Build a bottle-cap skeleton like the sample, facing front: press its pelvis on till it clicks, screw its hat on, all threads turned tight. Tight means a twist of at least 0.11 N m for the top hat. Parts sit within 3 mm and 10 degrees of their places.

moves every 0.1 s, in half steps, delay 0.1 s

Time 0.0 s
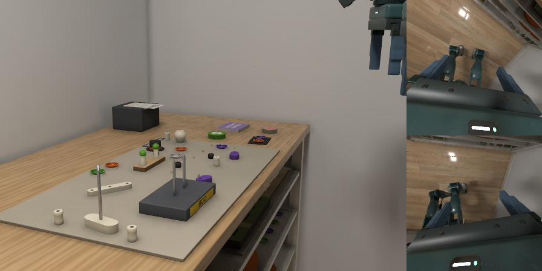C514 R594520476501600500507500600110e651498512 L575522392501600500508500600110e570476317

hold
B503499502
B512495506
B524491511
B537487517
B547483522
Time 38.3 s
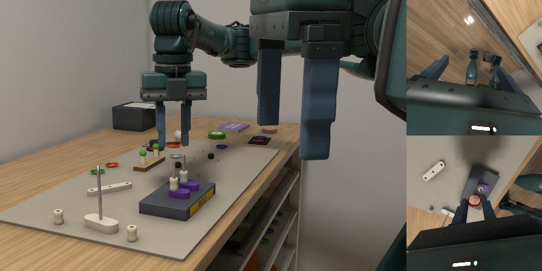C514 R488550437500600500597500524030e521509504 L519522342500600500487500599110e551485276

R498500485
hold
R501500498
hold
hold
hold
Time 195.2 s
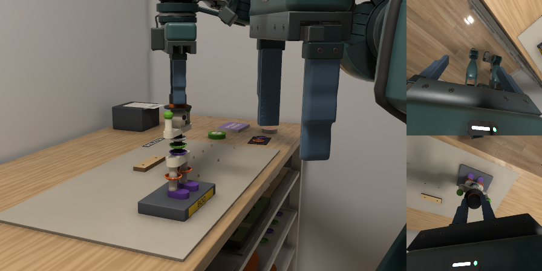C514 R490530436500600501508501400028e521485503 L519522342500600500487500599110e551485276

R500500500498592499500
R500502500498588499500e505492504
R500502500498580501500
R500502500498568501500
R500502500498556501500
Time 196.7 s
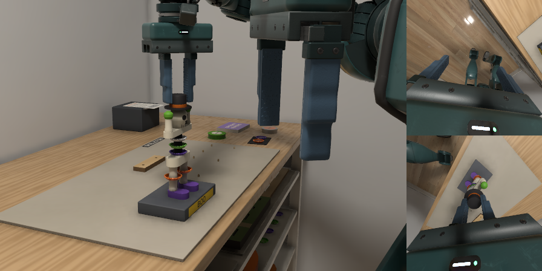C514 R490530436500600500411500455028e522483503 L519522342500600500487500599110e551485276

hold
R500500500500500500500
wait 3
R500500500500500500512
hold
hold
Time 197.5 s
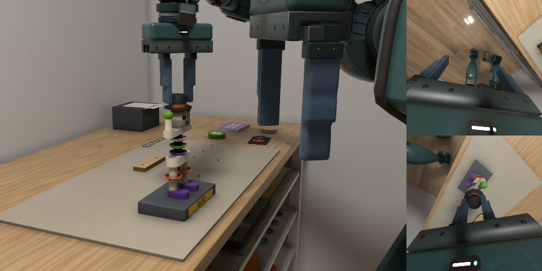C514 R490530436500600501411500455029e522483503 L519522342500600500487500599110e551485276

hold
R500498500
R500482500
R502460501499500502520
R513444512
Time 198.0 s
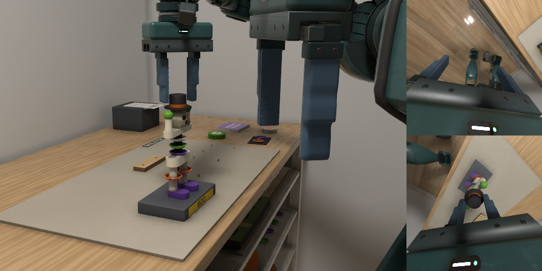C514 R490528436500600501411500455040e522481503 L519522342500600500487500599110e551485276

R527438529
R540450548
R552468562
R553480560
R545486551
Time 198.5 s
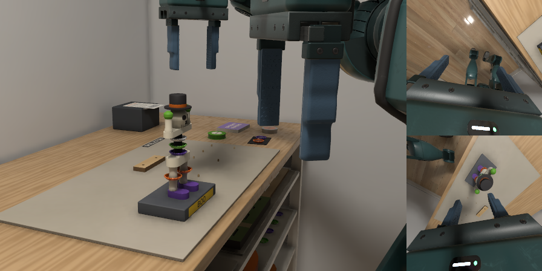C514 R499515446499600500411499455060e533481513 L519522342500600500487500599110e551485276

R531490537501500498500
R520494525
R511498512
R505500504
hold
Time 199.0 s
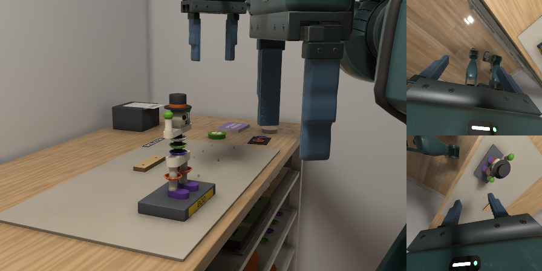C514 R505513453500600500411500455060e538483517 L519522342500600500487500599110e551485276

hold
hold
hold
hold
hold
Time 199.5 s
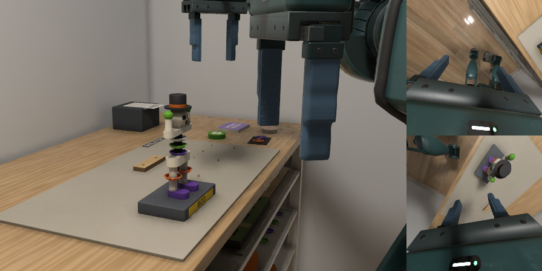C514 R505513453500600500411500455060e538483517 L519522342500600500487500599110e551485276

hold
hold
hold
hold
hold
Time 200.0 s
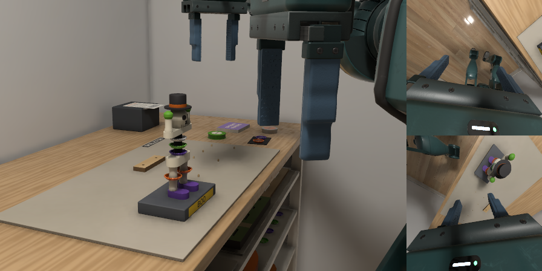C514 R505513453500600500411500455060e538483517 L519522342500600500487500599110e551485276

done
